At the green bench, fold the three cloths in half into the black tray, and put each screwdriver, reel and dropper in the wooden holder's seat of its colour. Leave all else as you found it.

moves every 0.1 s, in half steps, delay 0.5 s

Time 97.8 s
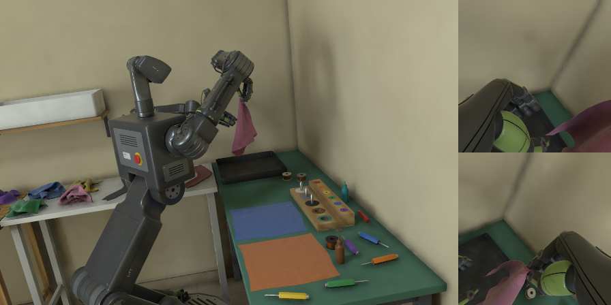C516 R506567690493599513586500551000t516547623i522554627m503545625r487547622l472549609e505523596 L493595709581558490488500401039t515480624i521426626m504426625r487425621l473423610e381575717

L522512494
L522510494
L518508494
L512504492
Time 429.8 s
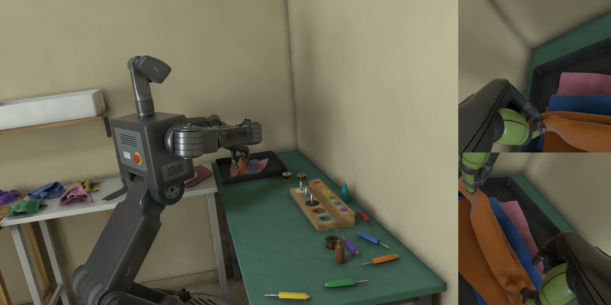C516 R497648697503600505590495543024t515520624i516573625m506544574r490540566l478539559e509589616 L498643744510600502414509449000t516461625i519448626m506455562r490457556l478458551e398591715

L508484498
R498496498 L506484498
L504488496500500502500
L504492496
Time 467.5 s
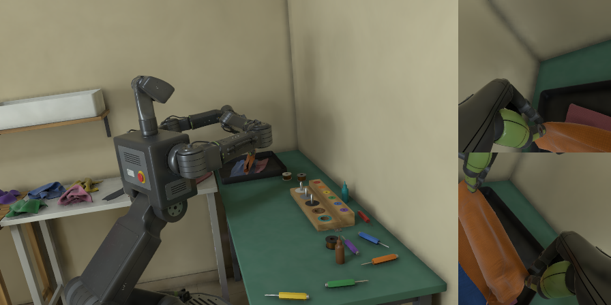C516 R511632692501600504589497545000t514539625i517552626m507545563r490543556l478542551e519590608 L514632744509600503420509440000t515464625i517450625m506455563r490457556l478458551e416594712

R502482496 L502482494
L500490496
hold
hold
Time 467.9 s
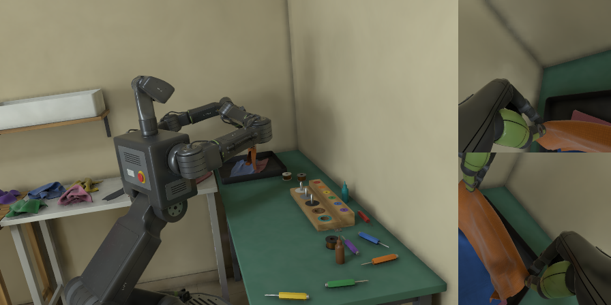C516 R512621691502600504589497546000t514539625i517552626m507545563r490543556l478542551e519583607 L514621743509600502420509441000t515464625i517450625m506455563r490457556l478458551e417588711

hold
hold
hold
hold
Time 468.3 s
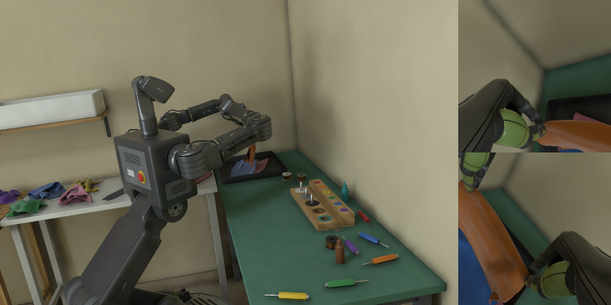C516 R513619691502600504589497546000t514539625i517552626m507545563r490543556l478542551e519582607 L515619742509600502420509441000t515464625i517450625m506455563r490457556l478458551e417587711

hold
hold
hold
hold
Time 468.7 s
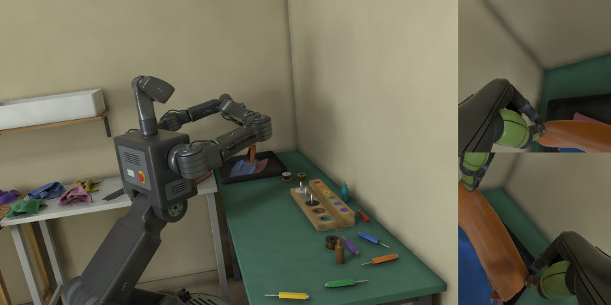C516 R513619691502600504589497546000t514539625i517552626m507545563r490543556l478542551e519582607 L514619742509600502420509441000t515464625i517450625m506455563r490457556l478458551e417587711

hold
hold
hold
R502498498 L502498496502500500500
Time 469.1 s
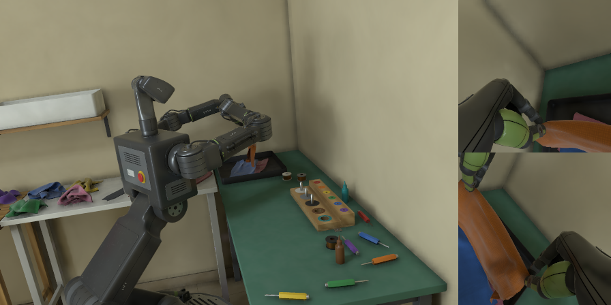C516 R513619691502600504589497546000t514539625i517552626m507545563r490543556l478542551e519582607 L514619742509600502420509441000t515464625i517450625m506455563r490457556l478458551e417587711

R506498498 L506498496
R514500496 L512500496502500498500
R520502496502502500500 L518500498
R522502496 L520502498502498498500
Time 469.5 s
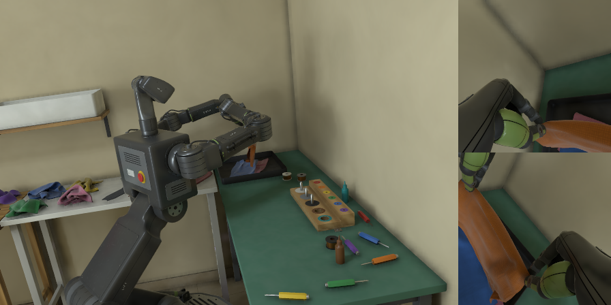C516 R513619691502600504589497546000t514539625i517552626m507545563r490543556l478542551e519582607 L514619742509600502420509441000t515464625i517450625m506455563r490457556l478458551e417587711

R520500498 L520500496
R516498498 L512500498502500498500
R508498498 L506500498
R500502496 L498502498502500498500
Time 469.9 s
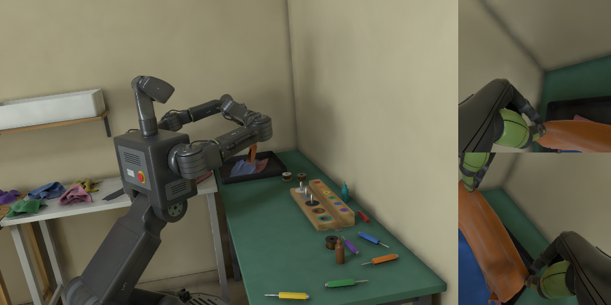C516 R515619691502600504589497545000t514539625i517552626m507545563r490543556l478542551e519582607 L516619742510599503420510441000t515464625i517450625m506455563r490457556l478458551e418587710

R492506496 L492504496
R482512496 L482510496
R474520496 L476518496
R466524496 L468524496
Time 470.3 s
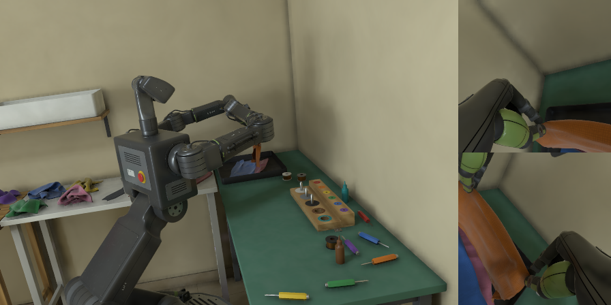C516 R519620691502600505589496545000t514539625i517552626m507545563r490543556l478542551e520583605 L520620742511599505420512441000t515464625i517450625m506455563r490457556l478458551e422587709

R462528496 L462528494
R462528496 L460528496
R462528496 L462528496500502500500
R462528496502500496500 L464528496500504498500
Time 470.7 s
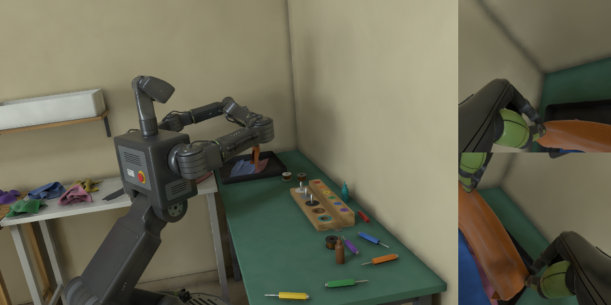C516 R516622690502600505589496545000t514539625i517552626m507545563r490543556l478542551e520584606 L518622742512599505421513441000t515464625i517450625m506455563r490457556l478458551e419589710

R464532494504500494500e490526514 L464528496502504498500
R464532494504500494500 L464532496502504498500
R466532496504500492500 L468532494502506496500
R468534496504500492500 L468534494502506496500
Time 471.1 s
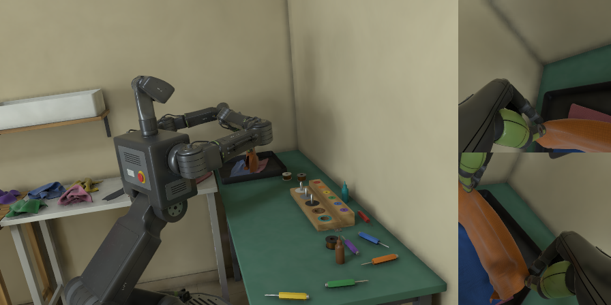C516 R508629690502600505589496545000t514539625i517552626m507545563r490543556l478542551e519587608 L510629742512599505421513441000t515464625i517450625m506455563r490457556l478458551e410592714

R468534496504498494500 L468532496502506498500
R470534496e486512514 L468534496502504498500
R470534496502500498500e482510518 L470534496
R468534496 L468534496
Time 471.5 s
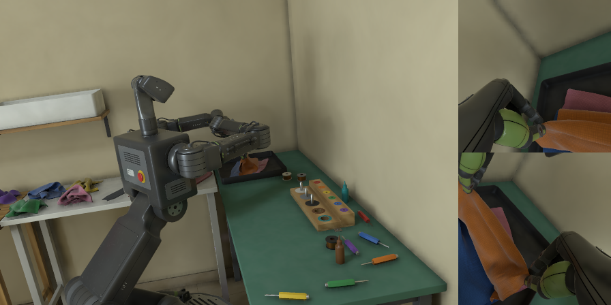C516 R500636689506600507589491544000t514539625i517552626m507545563r490543556l478542551e517591610 L502636741514599506419515443000t515464625i517450625m506455563r490457556l478458551e401596716

R468532496 L468532496
R470528496 L472526496
R474524496 L474524496
R482516496 L480514498
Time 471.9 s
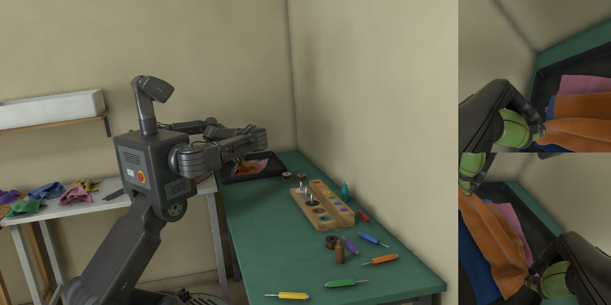C516 R493644689510599509589487545000t514539625i517552626m507545563r490543556l478542551e514595613 L495644741517598507417518447000t515464625i517450625m506455563r490457556l478458551e392600718

R488508496 L488508496
hold
L500498498
L500496498
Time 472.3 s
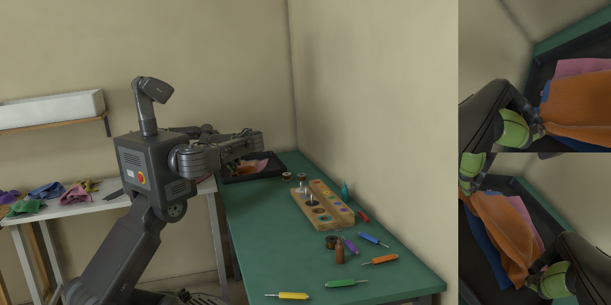C516 R486652689510599509589486544000t514539625i517552626m507545563r490543556l478542551e510599617 L488652741517598507417518446000t515464625i517450625m506455563r490457556l478458551e384604718

hold
hold
R502492498 L502490498
R504484498500500502500 L504482498500500502500
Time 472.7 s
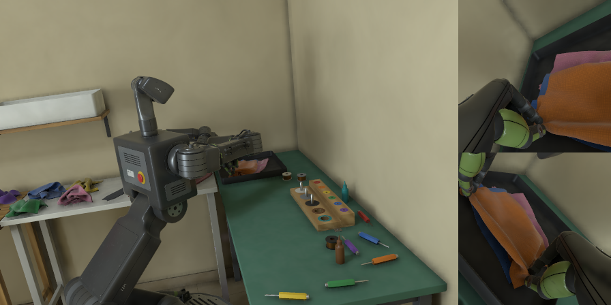C516 R484653689510599510589486544000t514539625i517552626m507545563r490543556l478542551e509600618 L486654741516598507417518446000t515464625i517450625m506455563r490457556l478458551e382604717

R506470498498500506500 L506470498498500506500
R508460500496500508500 L508460500494498508500
R510450500494500510500 L510448502494498508500
R510444500494500510500e508462496 L510442500494500508500
R508442498496500508500e504450496 L506440500496500508500e516478500
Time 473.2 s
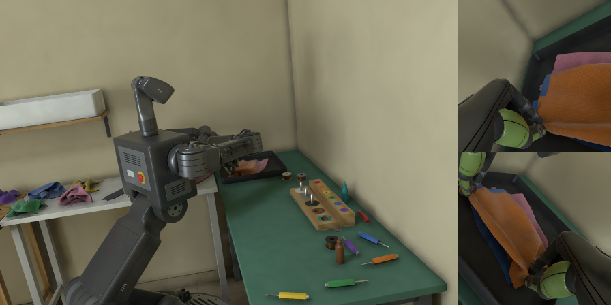C516 R485652689510599509589487544000t514539625i517552626m507545563r490543556l478542551e509599618 L486652741516598507417517446000t515464625i517450625m506455563r490457556l478458551e382604718

R504442500496500506500 L504440500496498506500e518480500
R500442498496500506500 L500442498
R498440498e494442496 L498438500500500502500
R494444498e488434498 L492444498
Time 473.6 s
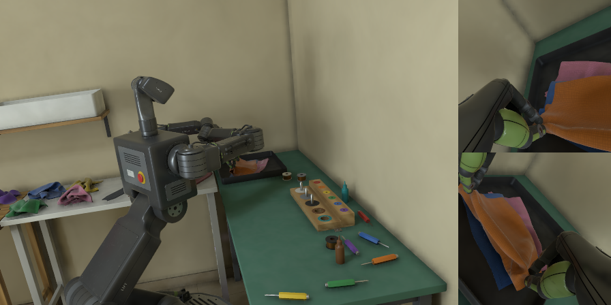C516 R486643689504600506589494545000t514539625i517552626m507545563r490543556l478542551e511595617 L488643741511599503417511445000t515464625i517450625m506455563r490457556l478458551e386600718

R486446498e482444502 L486448498500500502500
R480458500e482462504 L480458500
R480470498 L476470498
R484480498 L480480498
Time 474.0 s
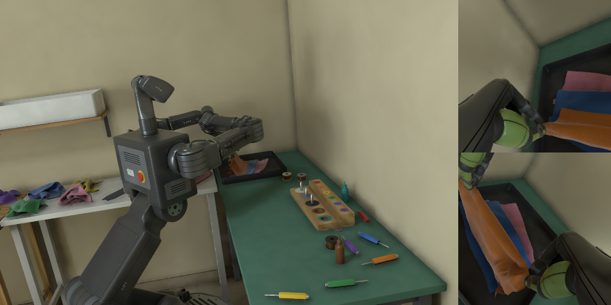C516 R487631689499600503589500545000t514539625i517552626m507545563r490543556l478542551e511585616 L488631741507600500417506445000t515464625i517450625m506455563r490457556l478458551e390594718

R488490498 L488488498
L494494498
hold
hold
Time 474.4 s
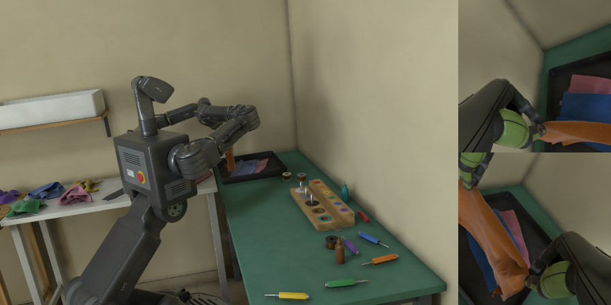C516 R484621690499600503589499546000t514539625i517552626m507545563r490543556l478542551e508573616 L485621742506600500417505445000t515464625i517450625m506455563r490457556l478458551e389590718

hold
hold
hold
hold
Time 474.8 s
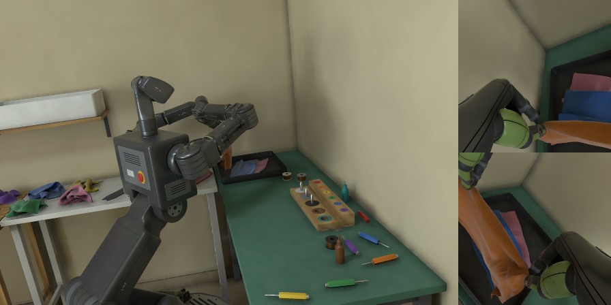C516 R481619690499600503589500546000t514539625i517552626m507545563r490543556l478542551e507572617 L483619742506600500417505445000t515464625i517450625m506455563r490457556l478458551e386589718

hold
hold
hold
R500496496502502500500
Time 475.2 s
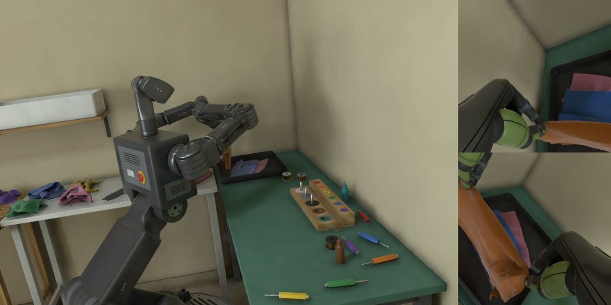C516 R482619690499600503589500546000t514539625i517552626m507545563r490543556l478542551e507572617 L483619742506600500417505445000t515464625i517450625m506455563r490457556l478458551e386589718

hold
R500498498500500500500
R500498498
hold
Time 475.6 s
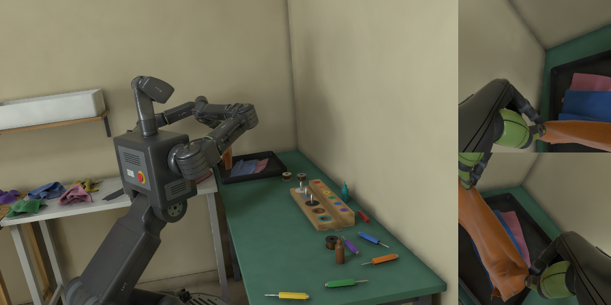C516 R482619690499600503589500546000t514539625i517552626m507545563r490543556l478542551e507572617 L483619742506600500417505445000t515464625i517450625m506455563r490457556l478458551e386589718

hold
hold
hold
hold
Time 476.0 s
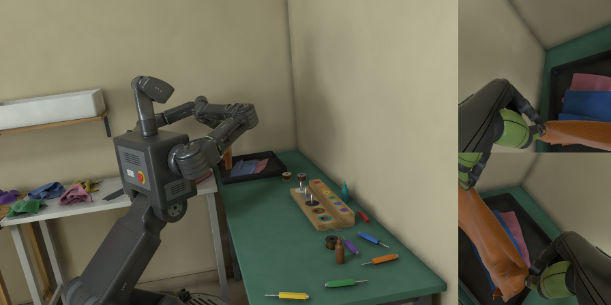C516 R482619690499600503589499545000t514539625i517552626m507545563r490543556l478542551e507572616 L483619742506600500417505445000t515464625i517450625m506455563r490457556l478458551e386589718

hold
hold
hold
hold
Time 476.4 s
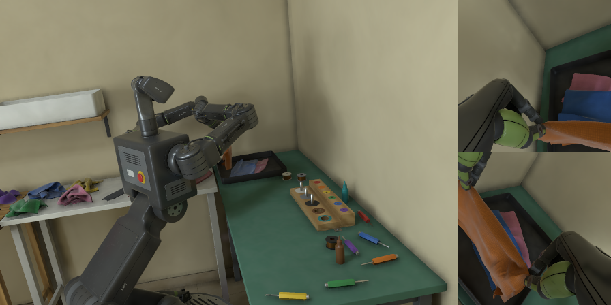C516 R482619690499600503589500545000t514539625i517552626m507545563r490543556l478542551e507572617 L483619742506600500417505445000t515464625i517450625m506455563r490457556l478458551e386589718

R502500498 L504500496
R506506498 L508504496
R514512496 L516512498
R522518496 L524516500
R528522498500500502500 L530520498500498498500
R530524498 L534522498
R532522498500502502500 L536522498500498500500
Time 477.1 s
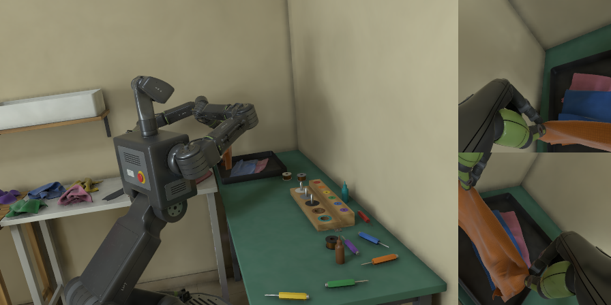C516 R482620690499600503589499545000t514539625i517552626m507545563r490543556l478542551e507572616 L483619742506600500417505445000t515464625i517450625m506455563r490457556l478458551e387590718

R534522498 L536522498500496500500
R536522498 L536522498
R534522498 L536522498502498500500
R534524498500500500500 L534522498
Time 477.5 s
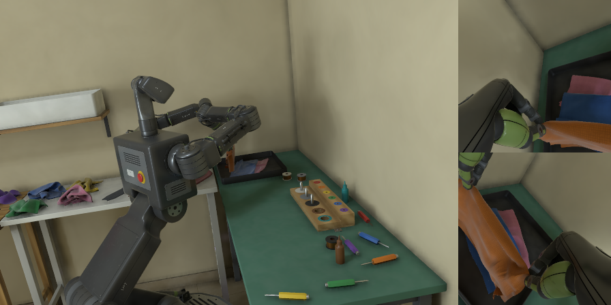C516 R486624690498600503589500545000t514539625i517552626m507545563r490543556l478542551e509574615 L488623742506600500417505444000t515464625i517450625m506455563r490457556l478458551e391591718

R532524498 L534524498
R530524498 L532526498500498498500
R530526498 L532528498
R530530498 L530528498500498500500
